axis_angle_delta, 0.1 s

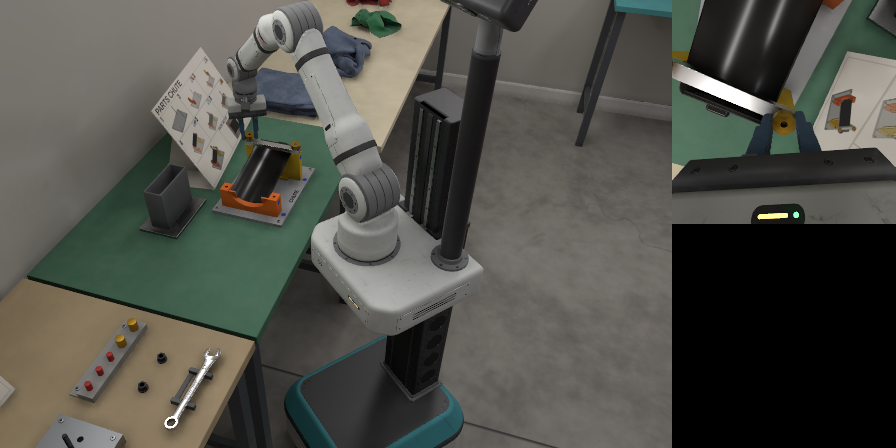R 98 -580 143, 1 0 -100, 94 -34 1, 27. Base. Camera 688 864 1134, -40 -64 -66, -85 53 0

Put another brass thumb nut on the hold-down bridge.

position: 0.0 0.0 -0.2; rotation: 0.01 0.01 -1.00 30.5; gripper: 0.0
